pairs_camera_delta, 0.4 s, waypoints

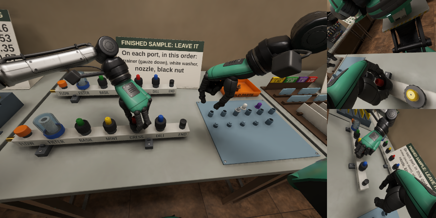R 137 -20 370, -5 72 69, -80 -44 40, 13, tips 15 27 124, 15 66 126, 7 43 74, -10 40 66, -22 39 59. L -91 45 415, -5 71 70, -77 -48 43, 29, tips 16 -24 124, 24 -69 125, 6 -68 124, -10 -43 56, -22 -42 51. Base. Head -19 36. Camera 407, 5 -72 -69

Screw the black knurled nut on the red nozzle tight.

R: position x=+0 y=+0 z=-1 rotation rx=+0.1 ry=+0.0 rz=+0.0 grip=+1 thumb thumb_x=+0 thumb_y=+0 thumb_z=+0 index index_x=+0 index_y=+0 index_z=+0 middle middle_x=+0 middle_y=+0 middle_z=+0 ring ring_x=+0 ring_y=+0 ring_z=+0 little little_x=+0 little_y=+0 little_z=+0 | L: position x=+0 y=+3 z=-2 rotation rx=-1.9 ry=+14.7 rz=+14.4 grip=-15 thumb thumb_x=+4 thumb_y=-33 thumb_z=-12 index index_x=-2 index_y=+16 index_z=-6 middle middle_x=+0 middle_y=+14 middle_z=-6 ring ring_x=+0 ring_y=+0 ring_z=+0 little little_x=+0 little_y=+0 little_z=+0
